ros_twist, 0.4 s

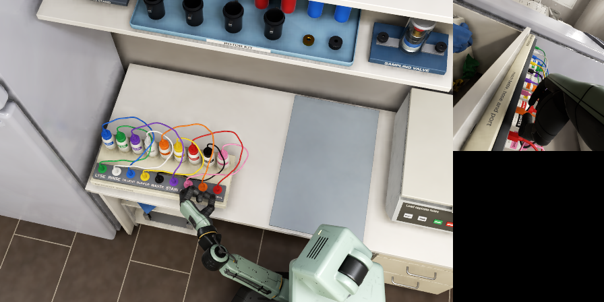R 429 359 839, 94 -24 -25, 29 94 16, 10, tips 22 36 128, 23 77 130, 8 52 90, -13 49 80. Base. Camera -177 210 2530, 41 4 -91, 6 -100 -2

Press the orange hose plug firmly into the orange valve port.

twist: {linear: {x: -0.049, y: 0.007, z: 0.020}, angular: {x: 0.00, y: 0.00, z: 0.00}}
gripper: {position: 0.033}
thumb: {thumb_x: -0.005, thumb_y: -0.037, thumb_z: 0.018}
index: {index_x: -0.005, index_y: 0.034, index_z: 0.016}
middle: {middle_x: 0.000, middle_y: 0.000, middle_z: 0.000}
ring: {ring_x: 0.000, ring_y: 0.000, ring_z: 0.000}
cmd_vel: {linear: {x: 0.000, y: 0.000}, angular: {z: 0.000}}
